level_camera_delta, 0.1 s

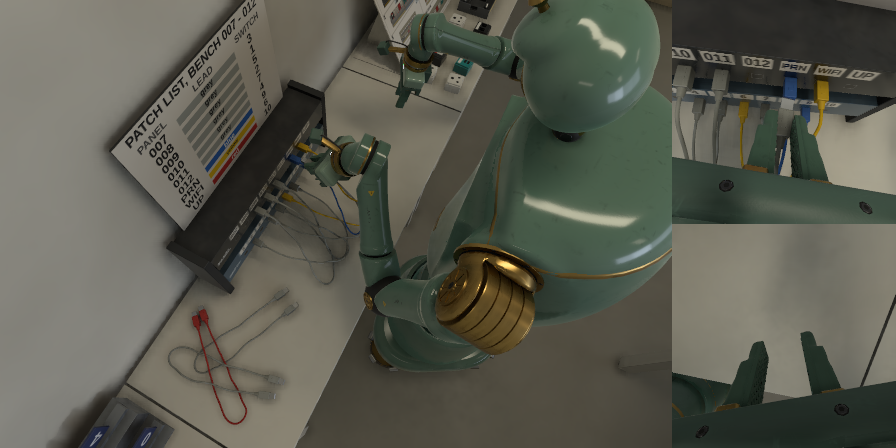R 158 842 748, -17 98 1, 5 0 100, 33. L -68 793 511, -58 71 40, 58 1 82, 14. Base. Camera 998, -2 91 41, 100 2 0

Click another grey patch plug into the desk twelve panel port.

R500500500 L479510482500486500486
